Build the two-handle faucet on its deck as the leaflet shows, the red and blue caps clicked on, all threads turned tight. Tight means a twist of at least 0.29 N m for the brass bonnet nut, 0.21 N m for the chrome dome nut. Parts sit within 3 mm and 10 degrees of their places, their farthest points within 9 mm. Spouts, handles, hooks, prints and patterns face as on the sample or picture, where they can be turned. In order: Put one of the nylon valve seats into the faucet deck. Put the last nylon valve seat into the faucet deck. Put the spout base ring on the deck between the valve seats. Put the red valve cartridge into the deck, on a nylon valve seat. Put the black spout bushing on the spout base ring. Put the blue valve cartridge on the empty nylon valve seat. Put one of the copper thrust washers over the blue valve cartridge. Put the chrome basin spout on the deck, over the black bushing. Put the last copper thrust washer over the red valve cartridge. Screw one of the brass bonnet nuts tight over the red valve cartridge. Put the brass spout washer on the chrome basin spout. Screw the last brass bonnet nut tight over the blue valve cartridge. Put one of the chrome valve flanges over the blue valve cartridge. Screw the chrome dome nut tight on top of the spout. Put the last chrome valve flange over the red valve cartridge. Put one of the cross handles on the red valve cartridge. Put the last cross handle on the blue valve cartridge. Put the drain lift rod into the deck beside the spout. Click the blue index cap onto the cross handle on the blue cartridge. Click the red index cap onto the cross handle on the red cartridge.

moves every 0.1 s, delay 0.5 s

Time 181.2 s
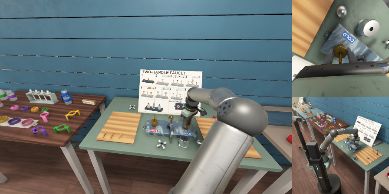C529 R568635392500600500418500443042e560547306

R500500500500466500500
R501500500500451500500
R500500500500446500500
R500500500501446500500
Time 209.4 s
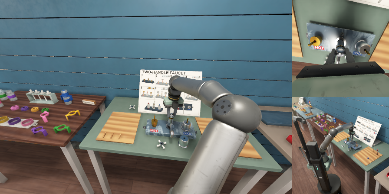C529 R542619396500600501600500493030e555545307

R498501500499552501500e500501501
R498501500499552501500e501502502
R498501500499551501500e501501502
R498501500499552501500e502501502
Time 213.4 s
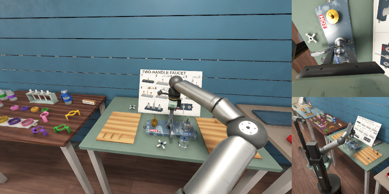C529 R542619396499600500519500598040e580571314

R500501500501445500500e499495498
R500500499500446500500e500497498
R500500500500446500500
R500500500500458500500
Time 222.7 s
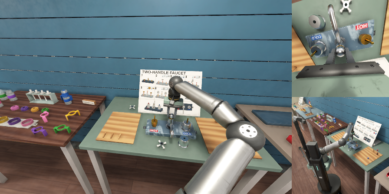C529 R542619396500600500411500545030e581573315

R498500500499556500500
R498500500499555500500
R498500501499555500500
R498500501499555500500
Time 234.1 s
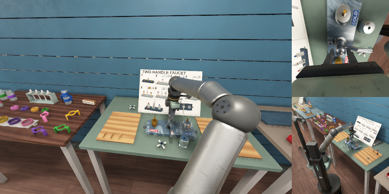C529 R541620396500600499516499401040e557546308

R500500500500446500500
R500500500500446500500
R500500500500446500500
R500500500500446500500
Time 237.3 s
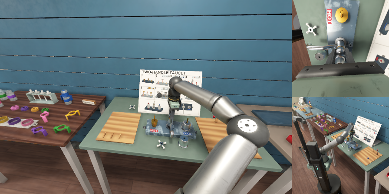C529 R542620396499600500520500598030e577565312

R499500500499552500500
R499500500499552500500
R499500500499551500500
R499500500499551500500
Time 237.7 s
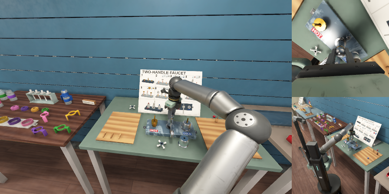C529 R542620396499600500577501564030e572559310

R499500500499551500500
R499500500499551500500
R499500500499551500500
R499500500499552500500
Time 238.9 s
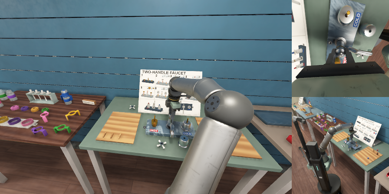C529 R542620396499600500513500401030e551543307

R499500501499550500500
R499500501499532500500e499500502
hold
hold
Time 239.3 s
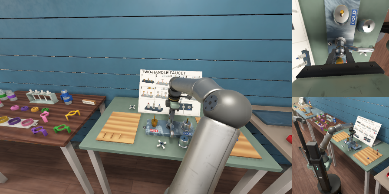C529 R542620396499600501479500402030e549542307

hold
R499500501499499501510
hold
hold
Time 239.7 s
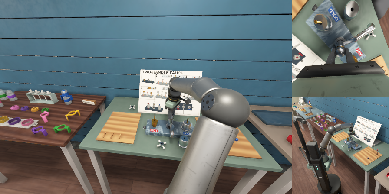C529 R542620396500600501436500423030e548541307

hold
R500500499500500500500
R500499500500500499500
R500499500500488499500
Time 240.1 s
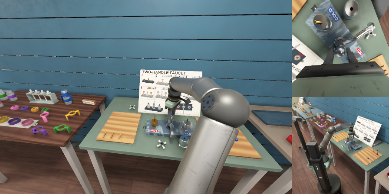C529 R541620396499600500436500423040e548542307

R500500500500467500500
R501500499500453500500
R501500500500449500500
R500500500500448500500
R500500500500448500500e516510501
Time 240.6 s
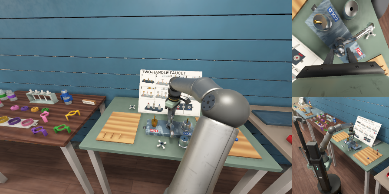C529 R541620396500600500438500422040e549542308

R500500500500448500500
R500500500500448500500
R501500500500448500500
R500500500500448500500
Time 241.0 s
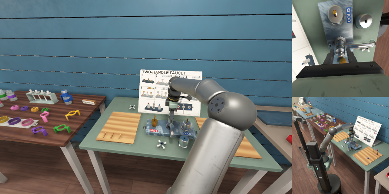C529 R541620396500600500493500400040e554545308

R500501500499448500500
R500501500499448500500
R500500500500448500500
R500500500500448500500
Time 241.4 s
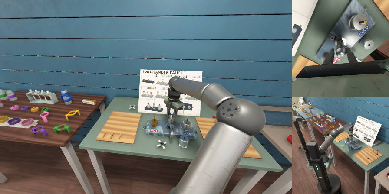C529 R541620396500600500566500425040e562550308

R500500500500448500500
R500500500500448500500
R500500500500460500500
R499501500500481500500
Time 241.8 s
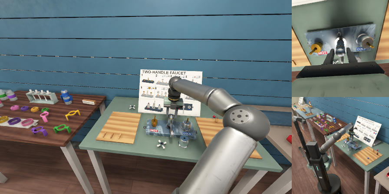C529 R542620396500600500600500504040e572558310

R499500500500495500500
hold
R500500500500500500460
hold
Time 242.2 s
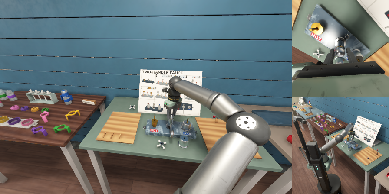C529 R542620396500600500569500572040e577565312

hold
hold
R500500500500513500500
R500500500500535500500e493490497
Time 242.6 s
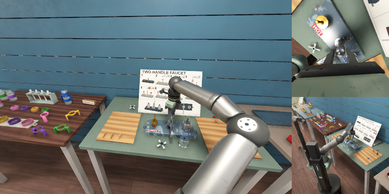C529 R541620396500600500562500579039e577566313

R500500500500550500500
R500500500500554500500
R500500500500542500500
R500500500500521500500
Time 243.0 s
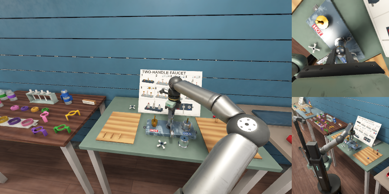C529 R541620396500600500568500574029e577565312

hold
hold
R500500500500501500511
hold
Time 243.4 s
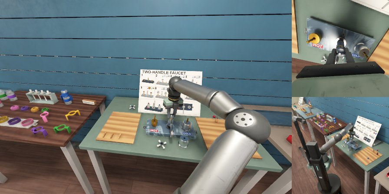C529 R542620396500600500599500512029e571558310

hold
hold
hold
hold
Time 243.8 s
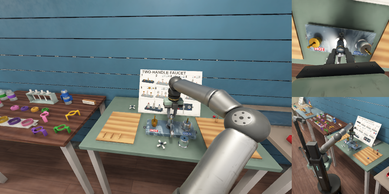C529 R542620396500600500600500508035e571558310

R500492500
R500483499
R501472497500501500500
R503467494500501500523
R509481482500503500500
R516502470500506500500e510493469
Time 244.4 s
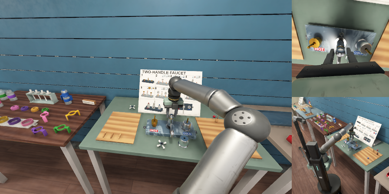C529 R542620396500600500600500507040e571558310

R521517463499507500500
R522524462500507500500
R521528461500508500500
R519529463500508500500
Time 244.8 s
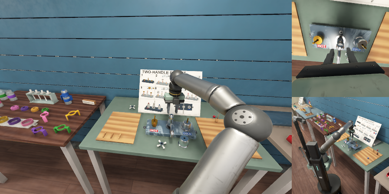C529 R543608393500600500600500506058e569553305

R514531473499505500500
R509531482499503500500e510507488
R505525492
R503515496
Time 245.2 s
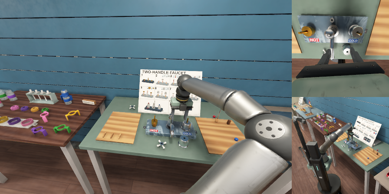C529 R551616377500600501600500495063e574551288

R500507500
hold
hold
hold
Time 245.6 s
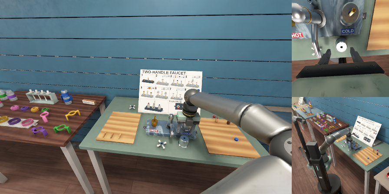C529 R557629367500600500599500488063e577552281

R500507500
R500515500
R500521500
R500522500
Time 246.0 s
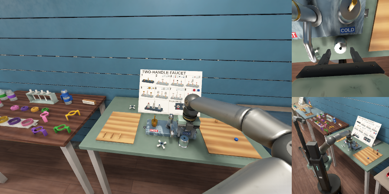C529 R557632366500600500599500488063e578553281

R500518500
R500511500
R500505500
hold
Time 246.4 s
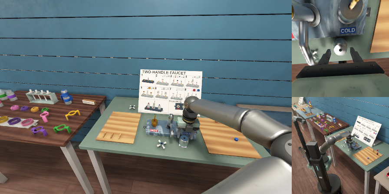C529 R557637366500600500599500488063e579554282

R500500500
R500500500500500500460
R500500500500500500460
R500500500500500500460
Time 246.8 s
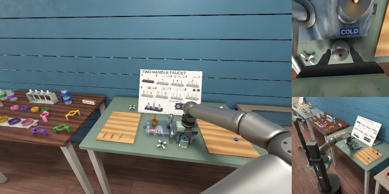C529 R557643366500600500599500488063e580556284

R500500500500500500490
R500500500500500500490
R500500500500500500490
hold
hold
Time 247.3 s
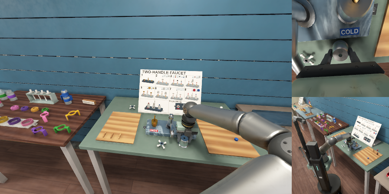C529 R557643366500600500599500488051e580556284

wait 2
R500492500
R500481500
R500466500e494492490
R499454501e491490489
R495448503e488487494
R490449508e486487501
R480456516
R470464523
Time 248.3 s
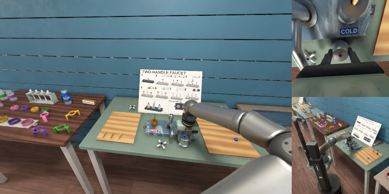C529 R557637366500600500599500488051e578553281

R463474528
R461482531
R459487532e483501538
R458489532e483504539
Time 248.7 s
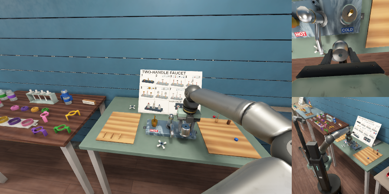C529 R555618368500600500599500488051e574549280

R458492532
R460497532
R468511526
R477522518
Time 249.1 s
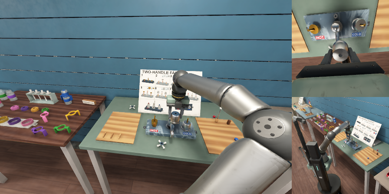C529 R538605382500600499599500488051e564546298

R488521509
R495515503
R499507500
hold
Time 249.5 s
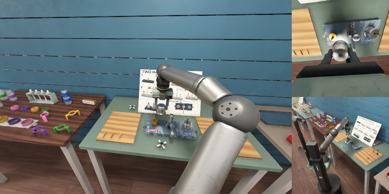C529 R520603395500600499599500488051e556549315

hold
hold
R500506500500500500507
R500514500
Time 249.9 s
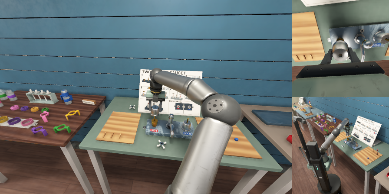C529 R515611399500600499599500488051e555551318

R500523501
R500528500
R500525500
R500519500
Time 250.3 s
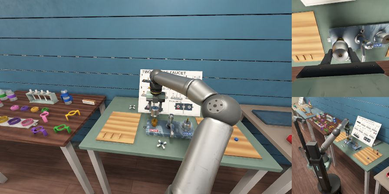C529 R515611399500600500599500488051e556552318

R500515500
R500514500
R500518499
R500522500
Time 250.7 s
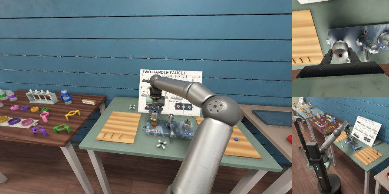C529 R515620399500600499599500488051e557554320

R501518500
R500511500
R500504500
hold
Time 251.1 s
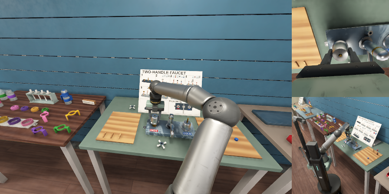C529 R515628399500600499599500488051e559556321

hold
R500501500500500500510
R500501500500500500509
hold
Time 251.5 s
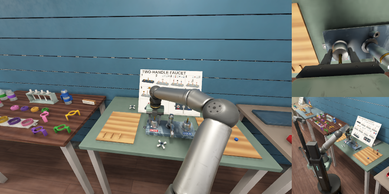C529 R515636399500600499599500488051e560558323

hold
hold
hold
R500493500
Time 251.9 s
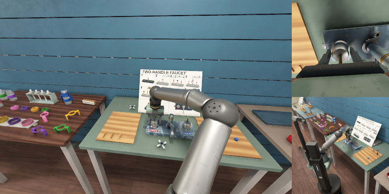C529 R515636399500600499599500488061e560558323

R500485499
R500476495
R499472489
R497486478
R496506470
R497518473
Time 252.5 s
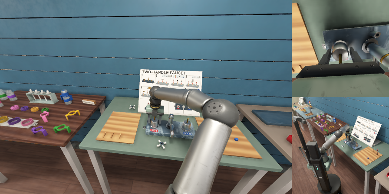C529 R515634399500600499599500488060e559557322

R497523479e507499491
R498519488e506502498
R500513495
R500507499
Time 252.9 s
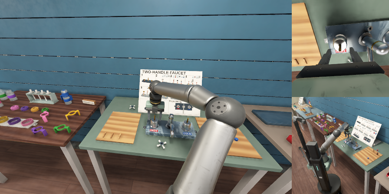C529 R514626392500600500599500488060e559551314

hold
hold
B501501500
B506506500
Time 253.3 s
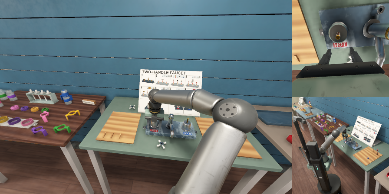C529 R513635384500600500599500488060e561551312

B516516500
B527526500
B535534500
B538539500
B539539500
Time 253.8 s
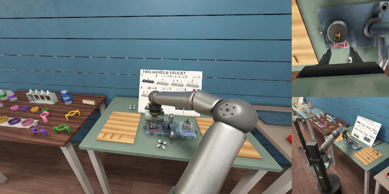C529 R513636384500600500599500488060e560551312

B535534500
B527527500
B517517500
R501500500
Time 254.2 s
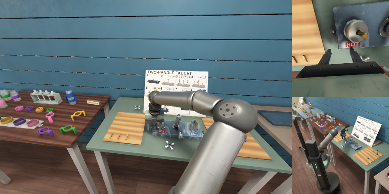C529 R513636384500600500599500488060e558551312

hold
hold
hold
hold
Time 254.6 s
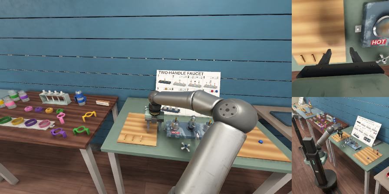C529 R514636384500600500599500488060e561551312

R500499500
R500493501
R500485504500501500500
R499478515501504499500
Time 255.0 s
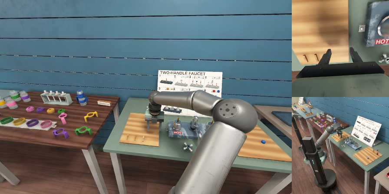C529 R513636384500600500599500488060e561551312

R498476529503507498513
R497485541503510497500
R497497548504512497500
R497504552505513497500
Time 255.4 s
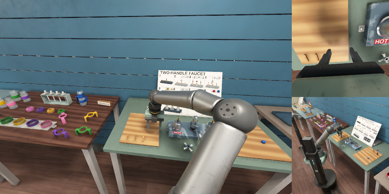C529 R513633385500600500599500487060e561551312

R497506551505513497500
R497508552505513497500
R497509552506513497500
R497508551506513497500
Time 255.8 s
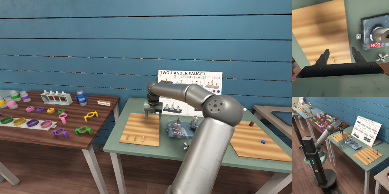C529 R512626401504600504596497473073e554553321

R496508551506513498500
R497509552507512498500
R497509551507512498500
R497510544506511498500
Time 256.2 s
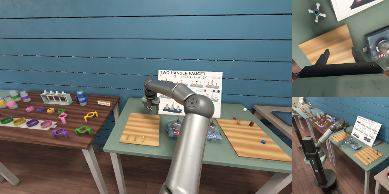C529 R511629424509599509589496454073e545562337

R498512536505508499500
R500512523503505499500
R500510512502503499500
R500505504
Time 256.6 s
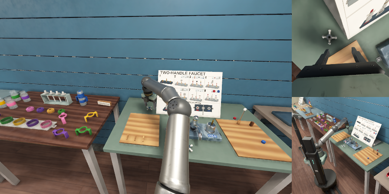C529 R510633446515598515578498438073e531576352

hold
hold
hold
R500506500
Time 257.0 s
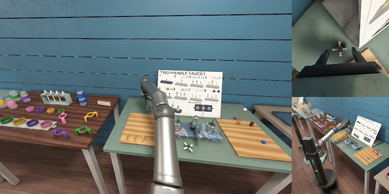C529 R509637457518597518572500431073e521587359

R500511500500501500500
R501516501
R500517501500501500500
R500514500
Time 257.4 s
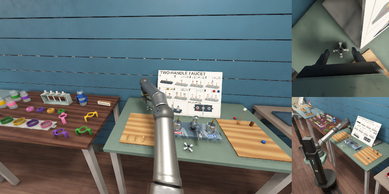C529 R509638457518597519572500431073e521587359

R500508499
R501504500
hold
hold
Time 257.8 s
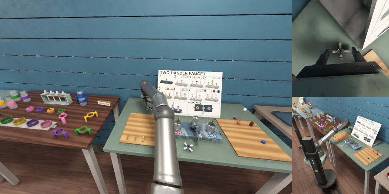C529 R509644457518597518571500430073e523589359

R500500500500500500460
R500500500500500500460
R500500500500500500460
R500500500500500500490
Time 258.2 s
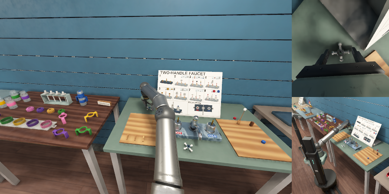C529 R509646457518597518571500430073e523589359

R500500500500500500490
R500500500500500500490
hold
hold
